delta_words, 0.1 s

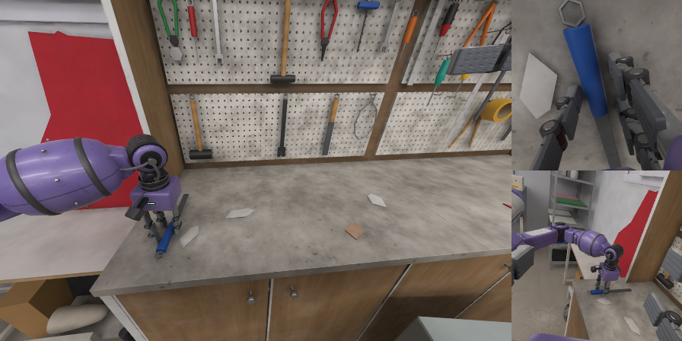R 168 -40 126, -97 7 25, 25 0 97, 128. L -259 392 363, -8 100 6, -99 -7 -8, 38. Camera 416, 0 48 88, 100 0 0

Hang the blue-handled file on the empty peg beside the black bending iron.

R away 1 L down 2 tipaway 0 open 1
